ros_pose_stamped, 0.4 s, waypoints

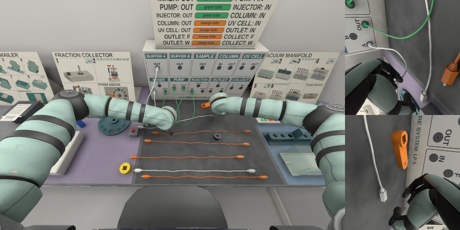R 558 -303 894, 1 -71 -70, 98 14 -13, 13, tips 15 21 91, 14 57 91, 5 36 62. L 470 140 896, -7 72 -69, -99 4 14, 14, tips 14 -21 91, 14 -58 92, 5 -36 62. Base. Head 0 46. Camera 125 -1 1389, 62 0 -79, 0 -100 0
right_pose: {position: {x: 0.5582, y: -0.3028, z: 0.8937}, orientation: {x: 0.585, y: 0.713, z: -0.297, w: 0.249}}
right_gripper: {position: 0.0129}
right_thumb: {thumb_x: 0.0146, thumb_y: 0.0214, thumb_z: 0.0906}
right_index: {index_x: 0.0142, index_y: 0.0574, index_z: 0.0911}
right_middle: {middle_x: 0.0051, middle_y: 0.0364, middle_z: 0.0623}
left_pose: {position: {x: 0.4697, y: 0.1397, z: 0.8956}, orientation: {x: -0.619, y: 0.681, z: 0.313, w: 0.234}}
left_gripper: {position: 0.0139}
left_thumb: {thumb_x: 0.0139, thumb_y: -0.0206, thumb_z: 0.0909}
left_index: {index_x: 0.0143, index_y: -0.0582, index_z: 0.0919}
left_middle: {middle_x: 0.0055, middle_y: -0.0361, middle_z: 0.0622}
base: {forward: 0.0000, left: 0.0000, turn_left: 0.000}
head: {pan: 0.001, tilt: 0.802}

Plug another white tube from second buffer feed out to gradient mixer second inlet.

right_pose: {position: {x: 0.5566, y: -0.2987, z: 0.8525}, orientation: {x: 0.587, y: 0.711, z: -0.298, w: 0.247}}
right_gripper: {position: 0.0135}
right_thumb: {thumb_x: 0.0147, thumb_y: 0.0205, thumb_z: 0.0898}
right_index: {index_x: 0.0145, index_y: 0.0566, index_z: 0.0907}
right_middle: {middle_x: 0.0051, middle_y: 0.0363, middle_z: 0.0617}
left_pose: {position: {x: 0.4684, y: 0.1404, z: 0.8940}, orientation: {x: -0.625, y: 0.678, z: 0.309, w: 0.231}}
left_gripper: {position: 0.0141}
left_thumb: {thumb_x: 0.0138, thumb_y: -0.0207, thumb_z: 0.0909}
left_index: {index_x: 0.0143, index_y: -0.0583, index_z: 0.0919}
left_middle: {middle_x: 0.0055, middle_y: -0.0362, middle_z: 0.0617}
base: {forward: 0.0001, left: 0.0000, turn_left: 0.000}
